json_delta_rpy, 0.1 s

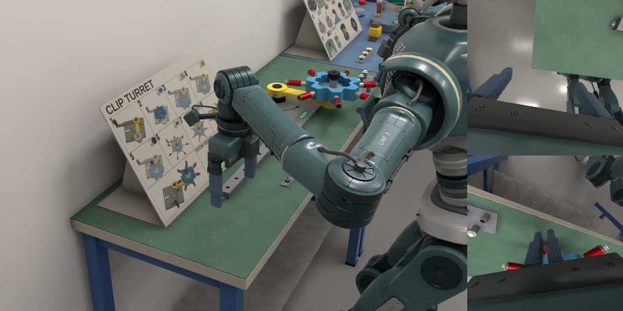R 300 -438 93, 21 21 -95, -68 73 1, 10. L 300 417 182, 1 0 -100, 0 -100 0, 110. Base. Camera -201 1233 798, 45 -74 -50, -85 -53 1

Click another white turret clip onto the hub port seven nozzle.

{"right": {"position": {"x": -0.1, "y": -1.0, "z": 0.5}, "grip": 0.00}}
